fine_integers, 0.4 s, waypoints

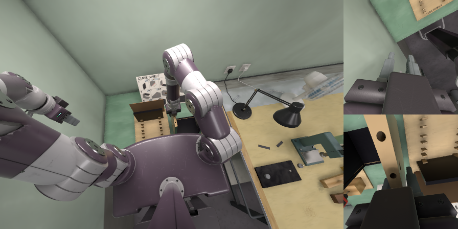R 366 -86 1021, 1 0 -100, 1 100 0, 26. L 272 365 1344, 1 1 -100, -64 -77 -1, 30. Base. Camera 2 -9 1836, 41 -8 -91, -18 -98 0
36580,-8556,102146,207,31309,-58,2637,27240,36526,134420,-29431,10726,-45,2972,0,0,0

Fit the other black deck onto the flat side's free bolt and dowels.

36603,-8592,102251,284,31419,-105,2637,27185,36534,134446,-29351,10910,-60,2972,-19,5,5
